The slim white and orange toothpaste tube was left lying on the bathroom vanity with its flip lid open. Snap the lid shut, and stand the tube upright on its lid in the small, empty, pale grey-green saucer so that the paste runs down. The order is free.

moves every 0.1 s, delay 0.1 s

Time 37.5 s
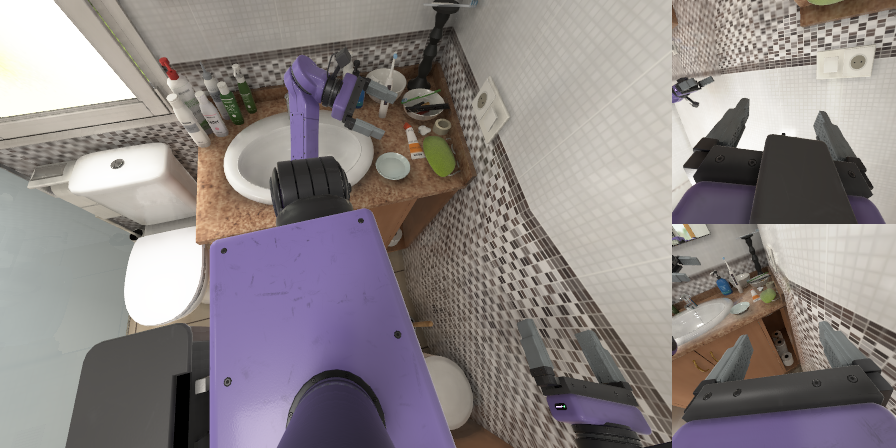C565 R597612251516528595598505481094e568569123 L534599368593524472534475591094e480640320

hold
L505501502502501502500
L511503507506503506500
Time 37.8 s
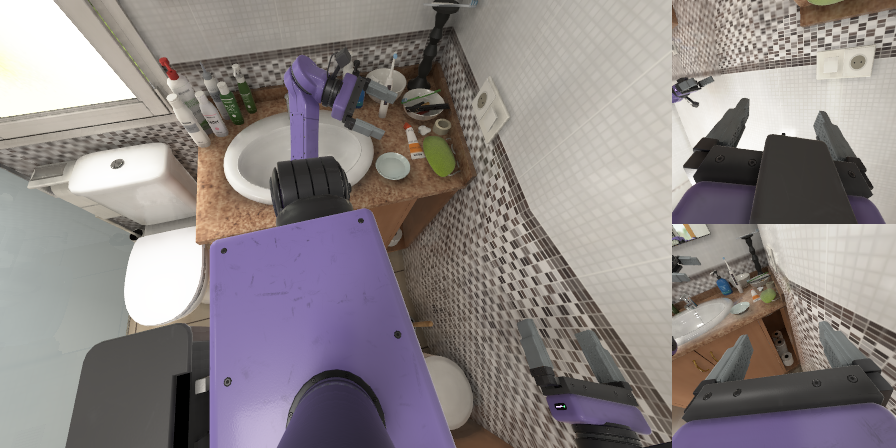C565 R597612251516528595598505481094e568569123 L534599368593524472534475590094e480640321

L520505512510505510500
L526507516513506514500
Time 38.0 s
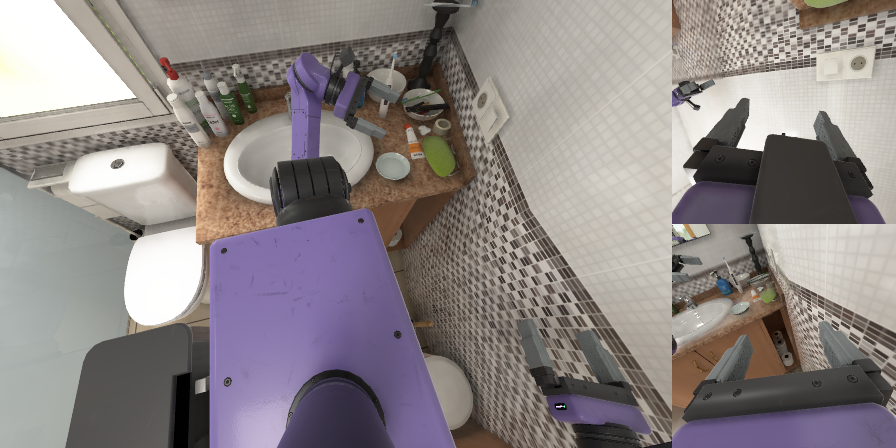C565 R597612251516528595598505481094e568569123 L536599369592528471536473589094e479640322

L530509519515507516500
L531510520516507517500
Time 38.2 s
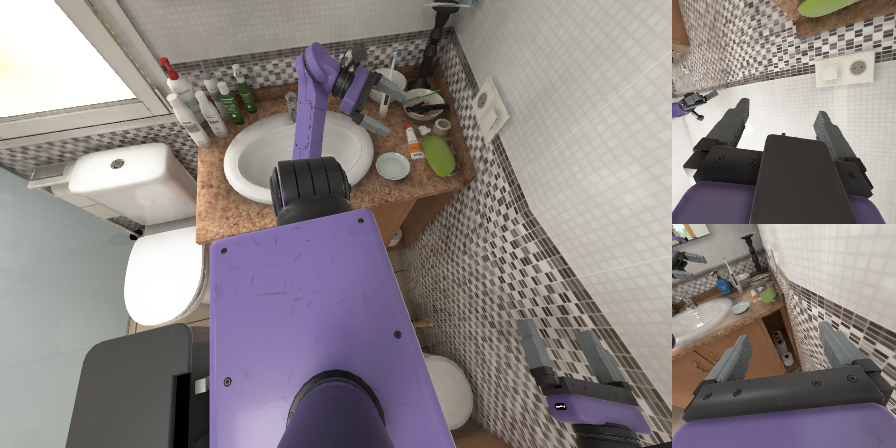C565 R597612251516528595598505481094e568569123 L541600373587539470543469585094e477636330

L531510520517507517500
L531510521517507517500
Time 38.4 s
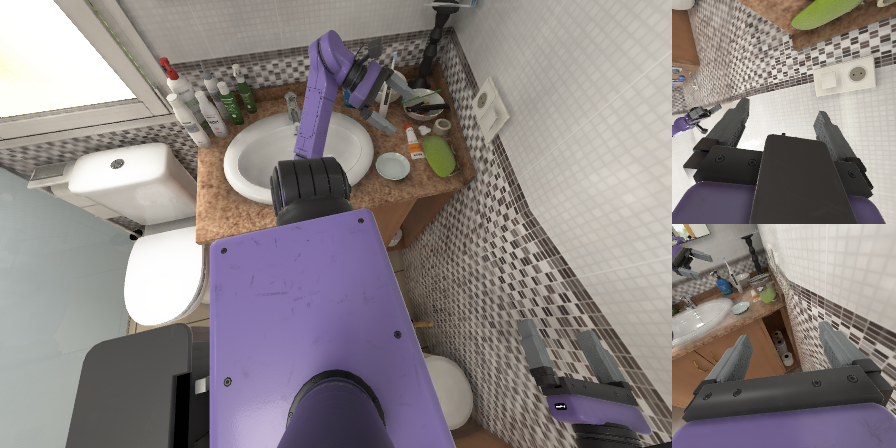C565 R597612251516528595598505481094e568569123 L546602376582550470550466580094e475631336

L530510521517507517500
L529510521517507517500
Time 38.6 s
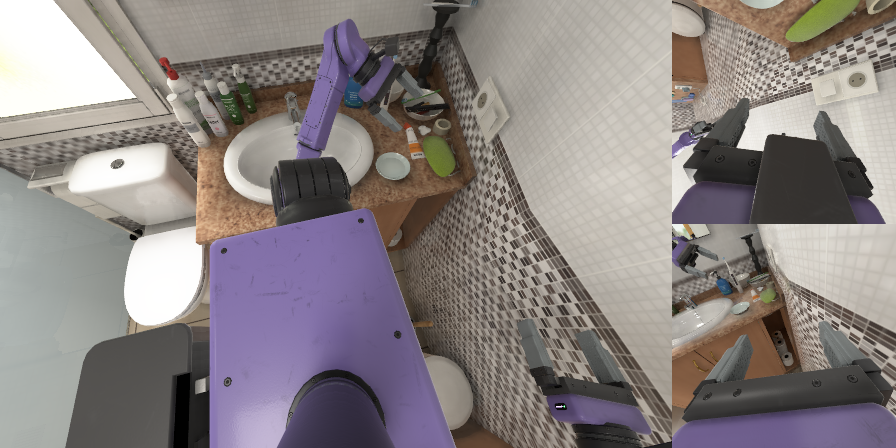C565 R597612251516528595598505481094e568569123 L551604379575560472556464574094e475627342

L528511521517507517500
L527512521517507517500
